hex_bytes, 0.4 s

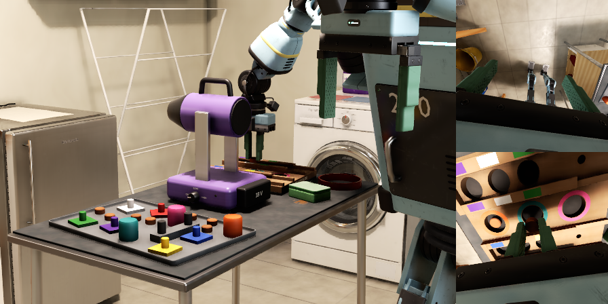R 75 411 1975, 0 100 0, 87 0 -50, 22. L 162 124 838, 0 100 0, -61 0 79, 110. Base. Camera 483, 0 20 98, 100 0 0

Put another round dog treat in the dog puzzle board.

816811956800800800DAF800800800800800800000800800800
